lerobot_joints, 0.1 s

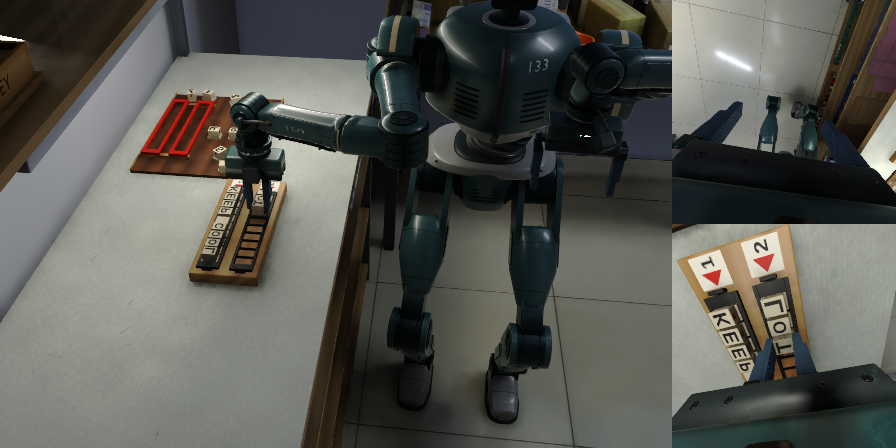R joints 91 -16 92 123 91 88 70, 289 -457 876, 1 -1 -100, -5 100 -1, 24. L joints 122 35 -96 104 -61 97 -111, 398 121 1069, 0 0 -100, 0 -100 0, 110. Torso joints 317. Base. Camera 1467 -58 1790, -77 -16 -62, -19 98 -1
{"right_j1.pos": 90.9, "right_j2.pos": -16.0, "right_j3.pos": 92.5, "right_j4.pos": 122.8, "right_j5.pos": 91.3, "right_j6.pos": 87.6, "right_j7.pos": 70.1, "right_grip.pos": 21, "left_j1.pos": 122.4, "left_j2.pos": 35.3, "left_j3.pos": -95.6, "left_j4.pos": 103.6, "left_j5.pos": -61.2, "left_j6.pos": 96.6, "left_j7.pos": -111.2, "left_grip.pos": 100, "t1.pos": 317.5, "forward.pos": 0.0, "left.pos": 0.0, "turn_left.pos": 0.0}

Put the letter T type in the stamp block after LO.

{"right_j1.pos": 90.2, "right_j2.pos": -15.9, "right_j3.pos": 93.3, "right_j4.pos": 122.7, "right_j5.pos": 92.4, "right_j6.pos": 87.0, "right_j7.pos": 70.1, "right_grip.pos": 11, "left_j1.pos": 122.4, "left_j2.pos": 35.2, "left_j3.pos": -95.6, "left_j4.pos": 103.6, "left_j5.pos": -61.2, "left_j6.pos": 96.6, "left_j7.pos": -111.2, "left_grip.pos": 100, "t1.pos": 317.5, "forward.pos": 0.2, "left.pos": 0.0, "turn_left.pos": 0.0}
